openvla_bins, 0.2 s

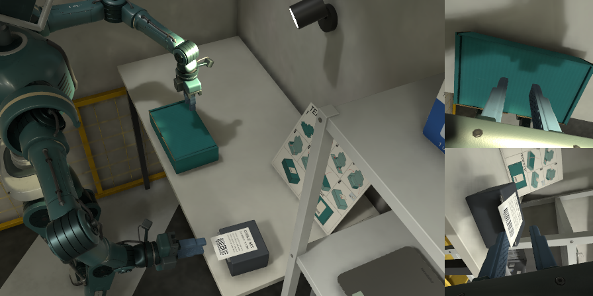R -61 267 1313, 93 -8 35, 19 -70 -68, 30. L -109 -151 1630, 1 67 74, 42 67 -62, 30. Base. Camera 2072, 0 -68 -73

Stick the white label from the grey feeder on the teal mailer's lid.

131 132 132 132 136 121 69 128 128 128 128 128 128 70 128 128 128
